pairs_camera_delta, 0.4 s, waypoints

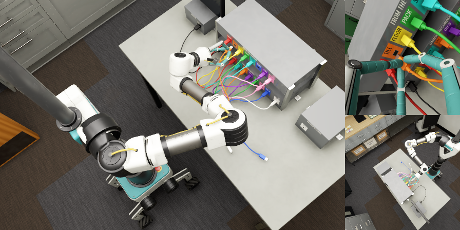R 243 -289 1432, 74 -30 60, -31 64 71, 6, tips 0 -5 195, 11 2 198, -11 3 198. Base. Camera 1428, -15 -36 -92

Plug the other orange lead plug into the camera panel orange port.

position x=+10 y=-6 z=+3 rotation rx=+1.5 ry=-1.9 rz=+1.1 grip=+9 thumb thumb_x=+0 thumb_y=+10 thumb_z=-4 index index_x=-27 index_y=-11 index_z=-12 middle middle_x=+26 middle_y=-11 middle_z=-12 | base forward=+0 left=+0 turn_left=+0.0
